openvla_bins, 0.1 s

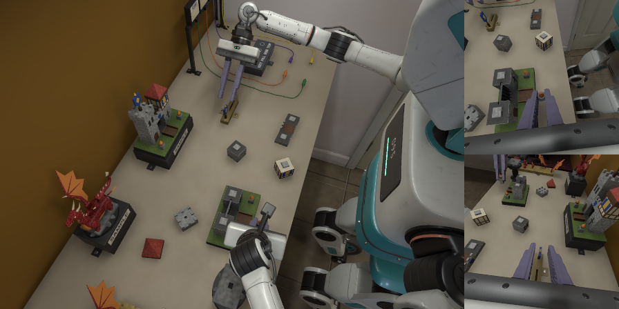R -18 -190 1028, -26 94 23, -94 -30 18, 29. L 73 184 836, 16 -3 99, 96 23 -15, 15. Base. Camera 1715, 0 -54 -84

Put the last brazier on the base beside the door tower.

128 128 128 128 128 128 58 117 134 128 128 128 128 0 128 128 128
